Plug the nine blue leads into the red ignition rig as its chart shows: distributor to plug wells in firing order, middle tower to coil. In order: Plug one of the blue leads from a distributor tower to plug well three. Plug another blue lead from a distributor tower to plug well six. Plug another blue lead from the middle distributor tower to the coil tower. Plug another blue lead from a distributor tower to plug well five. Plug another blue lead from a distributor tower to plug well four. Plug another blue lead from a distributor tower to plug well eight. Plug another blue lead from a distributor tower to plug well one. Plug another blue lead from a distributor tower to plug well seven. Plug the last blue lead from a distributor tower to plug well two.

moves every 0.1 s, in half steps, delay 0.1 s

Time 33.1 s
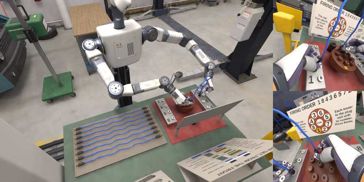C547 R587696404582557506511496401005t519534624i516562625m506545563r490543556l478542551e465667406 L615705429430558459451503587005t515466624i516437625m506455562r490457556l478458551e601657540

R500500500 L502500500t501500499i499500500
R490492501i500498500 L509492504i500502500
R477480500 L519480510
R467474494t499498501i500499500m500499503r500498502l500499502e473486474 L521474519
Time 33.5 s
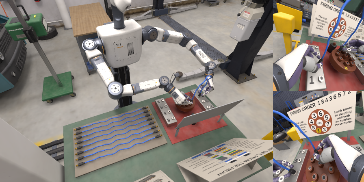C547 R586695404582557506511496401006t519533623i516563625m506545563r490543556l478542551e465667406 L616704430430558459451504587006t515467623i515436626m506455562r490457556l478458551e601657540

R463474491t498497501r500499504l501498503 L517474525t500503501m500500502r500501502l500501501e500486516
R453480487t497498501i499501500m500499507r500498507l501498506 L506480530500502502500m500503505r500502506l501502505e495490522
R444490481m500499504l500499503 L492486533499506502500i500500499m500501506r500502505l501501504e492490527
R429496471500498502500t498499500m500500503r500500504l500500502 L475488533499510504500i500499500m500501508r500503504l501501506e492496525
